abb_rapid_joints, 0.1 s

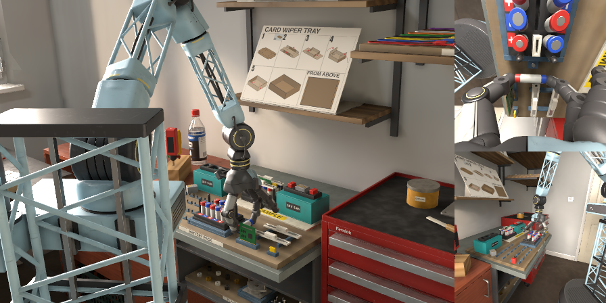R joints 1 47 -24 123 48 20 -29, 545 -200 925, -2 -3 -100, 82 -57 0, 59, tips 0 -42 176, 30 118 163, 0 40 178, -30 117 163. Torso joints 666. Base. Camera -934 -416 1633, 94 16 -31, 16 -99 -4
MoveAbsJ [1.0,46.5,-23.7,122.8,48.1,20.1,-29.3], vmax, fine, tool0;
g_MoveTo 58.9;
Set_thumb [0.0,-41.8,175.7];
Set_index [30.3,117.7,162.6];
Set_middle [0.0,40.4,177.7];
Set_ring [-30.3,117.4,162.9];
Set_torso [666.3];
Set_base [0.0,0.0,0.0];

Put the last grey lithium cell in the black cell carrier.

MoveAbsJ [-2.7,44.7,-29.7,121.9,46.7,25.2,-21.4], vmax, fine, tool0;
g_MoveTo 44.2;
Set_thumb [0.0,-22.9,171.7];
Set_index [30.3,109.7,168.6];
Set_middle [0.0,12.6,170.9];
Set_ring [-30.3,109.4,168.9];
